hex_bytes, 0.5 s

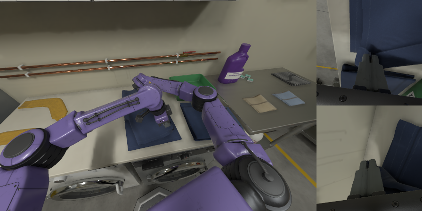R -161 461 663, -36 61 70, 49 76 -42, 4. L 43 435 298, 34 94 7, -19 -1 98, 3. Base. Head -26 46. Camera 534, 0 72 70, 100 0 0

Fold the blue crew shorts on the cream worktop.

84D93C8AD7EE81F8DAFB37B7807AE77F17D080DFFF800800800800800
